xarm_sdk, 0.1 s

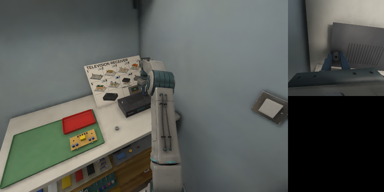R 664 -277 931, 0 0 -100, -21 98 0, 24. Base. Camera -1 108 1485, 69 -39 -61, -49 -87 0
arm.set_servo_cartesian([663.5, -277.4, 930.5, -179.9, 0.1, -167.8])
arm.set_gripper_position(185)
base.move(0.0, 0.0, 0.0)

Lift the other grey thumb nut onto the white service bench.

arm.set_servo_cartesian([663.5, -277.8, 930.9, -179.8, 0.1, -136.9])
arm.set_gripper_position(148)
